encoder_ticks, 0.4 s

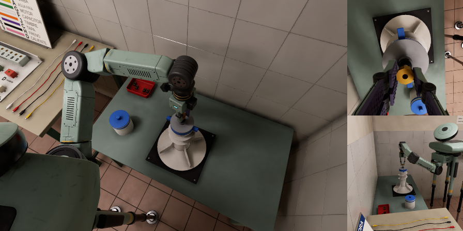R joints -7 118 71 105 58 100 -166, 482 -341 376, 0 0 -100, -88 48 0, 25. Torso joints 610. Base. Camera 129 -365 1029, 47 8 -88, 11 -99 -3
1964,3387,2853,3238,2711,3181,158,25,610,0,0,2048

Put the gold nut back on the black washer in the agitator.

1962,3382,2859,3248,2716,3171,155,19,610,0,0,2048
